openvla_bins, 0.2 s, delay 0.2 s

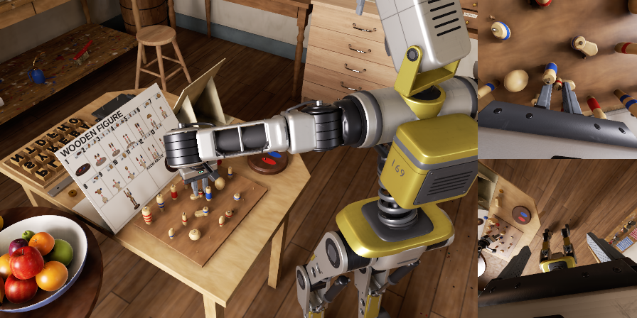R 391 -423 1095, 0 73 68, 96 -18 20, 110. L -125 102 1279, 0 73 68, -90 30 -32, 21. Base. Camera 983, 0 -73 -68

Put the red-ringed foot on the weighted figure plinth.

128 128 128 128 128 128 255 128 121 122 128 128 128 0 128 128 128
